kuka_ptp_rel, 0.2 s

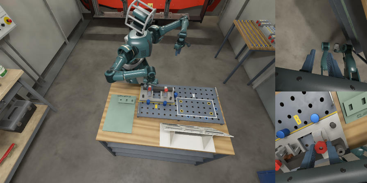R joints 113 66 -101 113 -78 95 113, 403 -298 1001, 0 0 -100, -91 -42 0, 28. L joints 119 58 -99 124 -69 94 58, 349 215 1028, 0 0 -100, -14 -99 0, 30. Torso joints 348. Base. Camera 792 -849 1915, -40 41 -82, 74 67 -3

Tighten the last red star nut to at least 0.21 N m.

R: PTP_REL {A1 1.55, A2 -0.15, A3 -2.13, A4 0.03, A5 0.33, A6 -0.87, A7 23.70}
R: GRIP(0.0)
L: PTP_REL {A1 -0.13, A2 0.03, A3 -0.09, A4 0.10, A5 -0.17, A6 -0.14, A7 0.03}
SET_torso({t1 1.3})
